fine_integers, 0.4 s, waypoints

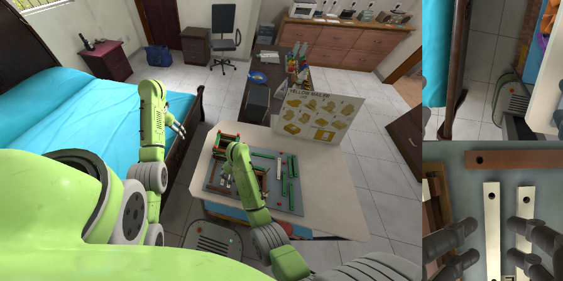R 405 -3 43, 0 0 -100, -1 100 0, 27, tips 19 -22 146, 18 22 147, -18 22 146, -18 -22 147. L 470 347 214, 0 0 -100, 18 -98 0, 126, tips 18 74 147, 18 -74 147, -18 -74 147, -18 74 147. Base. Camera 102 21 778, 56 16 -81, 27 -96 0
40515,-290,4294,175,-31411,48,2749,1881,-2178,14635,1842,2171,14652,-1842,2172,14626,-1842,-2208,14688,47013,34717,21409,31270,2886,6,12610,1842,7401,14657,1842,-7408,14653,-1842,-7408,14653,-1842,7409,14653,0,0,0

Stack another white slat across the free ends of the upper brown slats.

40843,147,3262,79,-31400,59,2717,1883,-2127,14630,1842,2153,14650,-1842,2220,14626,-1842,-2197,14693,47035,34720,21395,31272,2885,-10,12610,1842,7401,14657,1842,-7410,14652,-1842,-7410,14653,-1842,7409,14653,5,2,0
